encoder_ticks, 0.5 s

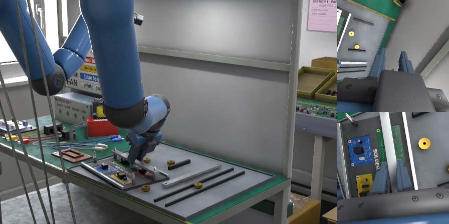R joints -32 17 66 27 -63 124, 488 144 50, 10 53 -84, 98 -17 0, 18. L joints 7 22 118 0 -110 97, 589 282 345, 50 6 -87, 84 23 50, 29. Torso joints 830. Base. Camera -534 -978 572, 70 67 -24, 69 -72 0
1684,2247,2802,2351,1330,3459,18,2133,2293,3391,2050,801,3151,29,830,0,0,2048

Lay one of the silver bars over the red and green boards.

1685,2249,2798,2352,1331,3458,31,2133,2294,3391,2050,801,3151,29,830,0,0,2048
